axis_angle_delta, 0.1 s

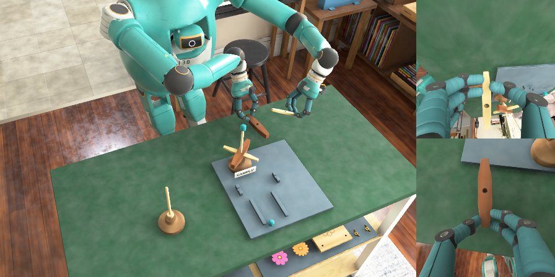R 401 75 842, 47 -3 -88, -6 -100 -1, 12, tips 0 -15 145, 12 16 146, -12 13 146. L 525 182 884, -3 -47 -88, 95 -29 12, 8, tips 0 14 130, 12 -11 131, -12 -11 131. Base. Camera 1143 -679 1864, -54 40 -74, 60 80 0

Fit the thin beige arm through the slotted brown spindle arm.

right position: -0.1 0.0 -1.2; rotation: 0.98 -0.16 0.10 0.6; gripper: 0.0; thumb: 0.0 2.0 -0.9; index: 0.0 -2.1 -0.9; middle: 0.0 -1.2 -0.5
left position: 0.0 0.0 0.0; gripper: 0.0; thumb: 0.0 -0.7 -0.5; index: 0.0 0.4 -0.1; middle: 0.0 0.6 -0.2
base: 0.0 0.0 0.0
